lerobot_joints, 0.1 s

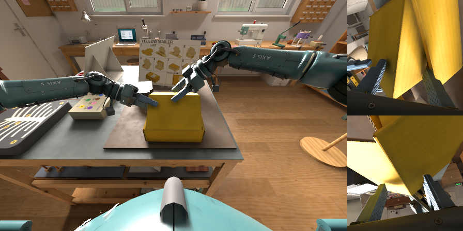R joints 104 32 -100 85 -47 54 132, 521 -6 161, 2 70 -71, -100 2 -1, 62. L joints 101 50 -110 95 -26 44 161, 498 92 118, 5 -86 -51, 54 46 -71, 62. Torso joints 255. Base. Head 0 42. Camera 111 0 410, 75 0 -67, 0 -100 0
{"right_j1.pos": 103.6, "right_j2.pos": 31.8, "right_j3.pos": -99.8, "right_j4.pos": 84.5, "right_j5.pos": -47.1, "right_j6.pos": 54.5, "right_j7.pos": 132.1, "right_grip.pos": 56, "left_j1.pos": 100.9, "left_j2.pos": 50.4, "left_j3.pos": -109.8, "left_j4.pos": 95.1, "left_j5.pos": -26.2, "left_j6.pos": 44.4, "left_j7.pos": 161.0, "left_grip.pos": 57, "t1.pos": 254.6, "forward.pos": 0.0, "left.pos": 0.0, "turn_left.pos": 0.0, "pan.pos": 0.0, "tilt.pos": 41.9}

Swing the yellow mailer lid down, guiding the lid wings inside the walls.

{"right_j1.pos": 99.6, "right_j2.pos": 27.2, "right_j3.pos": -98.5, "right_j4.pos": 73.3, "right_j5.pos": -38.9, "right_j6.pos": 65.5, "right_j7.pos": 132.1, "right_grip.pos": 51, "left_j1.pos": 99.8, "left_j2.pos": 49.6, "left_j3.pos": -110.5, "left_j4.pos": 94.4, "left_j5.pos": -26.3, "left_j6.pos": 44.6, "left_j7.pos": 160.9, "left_grip.pos": 59, "t1.pos": 253.8, "forward.pos": 0.2, "left.pos": 0.2, "turn_left.pos": 0.0, "pan.pos": 0.0, "tilt.pos": 41.9}
